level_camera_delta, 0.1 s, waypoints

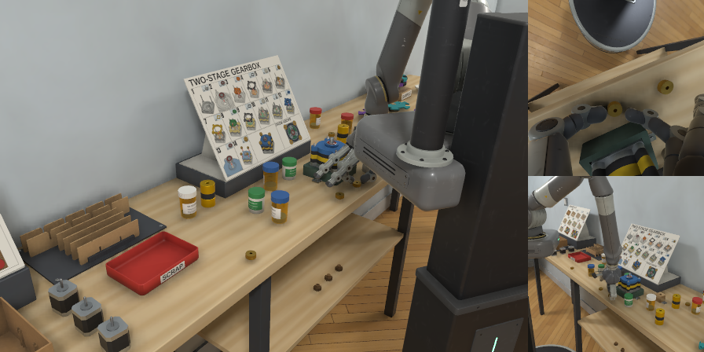R 285 631 1264, -17 98 -9, -87 -19 -45, 27, tips 0 -26 158, 30 125 157, 0 24 160, -30 124 157. Base. Camera 647, 1 44 90, 100 -1 0

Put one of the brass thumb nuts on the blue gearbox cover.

R500504500500500500499t500500500i500500500m500500500r500500500 B500500500
